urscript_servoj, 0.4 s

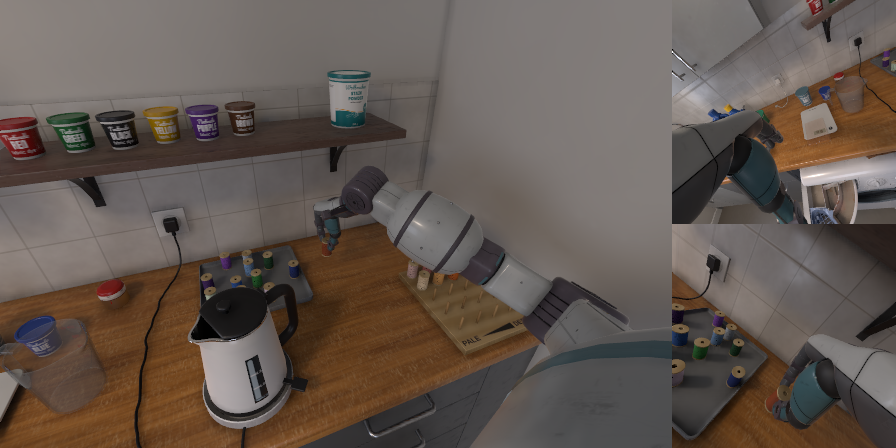R joints 32 57 -11 104 43 -70 27, 702 -504 127, 11 -1 -99, 98 -14 11, 12, tips 22 35 154, 24 79 155, 9 56 78. L joints 9 66 35 134 72 -98 29, 447 455 326, 0 0 -100, -100 0 0, 119, tips 21 14 152, 30 -130 154, 6 -130 154. Torso joints 553. Base. Head -39 32. Camera 119 -57 631, 66 -54 -52, -64 -77 0
servoj([0.5643, 0.9950, -0.1959, 1.8073, 0.7495, -1.2193, 0.4730]) # right
rq_move(230) # right
set_thumb([0.022, 0.035, 0.154]) # right
set_index([0.024, 0.079, 0.155]) # right
set_middle([0.009, 0.056, 0.078]) # right
servoj([0.1565, 1.1504, 0.6022, 2.3458, 1.2588, -1.7133, 0.5007]) # left
rq_move(0) # left
set_thumb([0.021, 0.014, 0.152]) # left
set_index([0.030, -0.130, 0.154]) # left
set_middle([0.006, -0.130, 0.154]) # left
set_torso([0.553])
set_base([0.000, 0.000, 0.0000])
set_head([-0.6887, 0.5508])

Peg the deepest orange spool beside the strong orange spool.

servoj([0.2705, 1.1383, 0.0286, 1.8921, 0.7389, -1.2178, 0.6813]) # right
rq_move(255) # right
set_thumb([0.023, 0.047, 0.151]) # right
set_index([0.025, 0.066, 0.152]) # right
servoj([0.1561, 1.1532, 0.5987, 2.3458, 1.2574, -1.7134, 0.5016]) # left
set_base([0.000, 0.000, 0.0003])
